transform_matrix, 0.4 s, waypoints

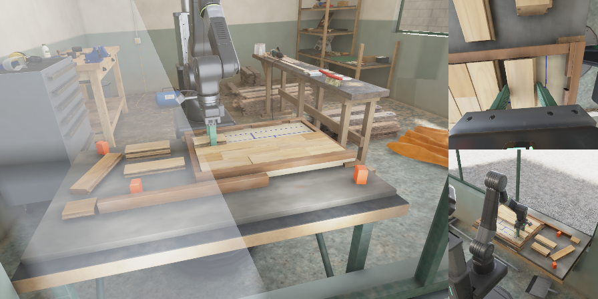R 440 -26 849, 0 0 -100, -100 0 0, 55. Base. Camera 1297 -157 1226, -88 18 -43, 22 97 -5
matrix: -0.003 -1.000 0.001 0.440 -1.000 0.003 0.003 -0.026 -0.003 -0.001 -1.000 0.849; gripper: 0.055
base: 0.000 0.000 0.000

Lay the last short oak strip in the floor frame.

matrix: -0.004 -1.000 0.003 0.440 -1.000 0.004 -0.005 -0.026 0.005 -0.003 -1.000 0.842; gripper: 0.070
